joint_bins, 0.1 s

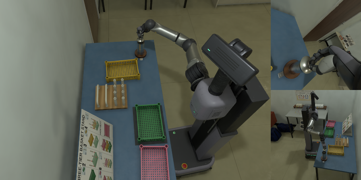R joints 128 114 71 79 51 73 -143, 274 -698 215, 0 1 -100, 34 -94 -1, 11, tips 11 26 104, 20 49 105, 6 49 105, -8 36 47. Torso joints 746. Base. Camera 532 461 1336, -10 -53 -84, -98 19 -1

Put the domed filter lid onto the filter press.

128 127 125 124 128 125 130 0 128 128 128 128 128 128 128 128 128 128 128 128 128 128 128 128
